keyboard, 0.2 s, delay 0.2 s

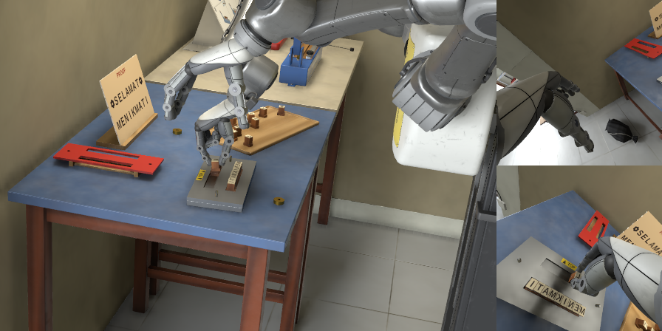R -10 757 1768, 14 99 -2, -98 14 14, 3, tips 16 36 134, 17 64 135, 7 48 67, -11 46 60. L -23 482 1315, 0 100 0, 98 0 -21, 104, tips 9 10 133, 25 -112 135, 6 -113 135, -11 -113 131. Base. Camera 815, 3 40 92, 100 -9 0

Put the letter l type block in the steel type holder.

R> a1 f4 x3
